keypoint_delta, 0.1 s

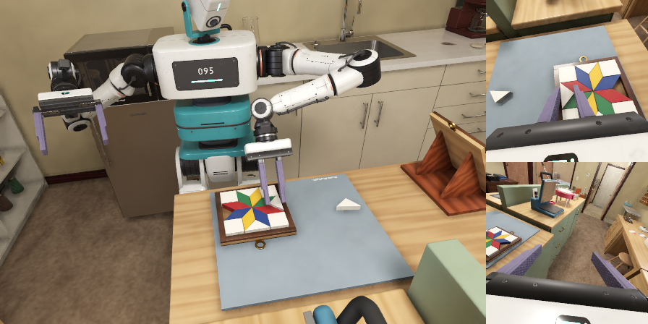R -444 399 691, 35 44 -83, -89 -11 -44, 128. L 56 612 690, 9 79 -61, -99 0 -15, 33. Base. Camera 669, -3 57 82, 100 6 0

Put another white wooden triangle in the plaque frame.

L500500500487501498514501502 B500500500
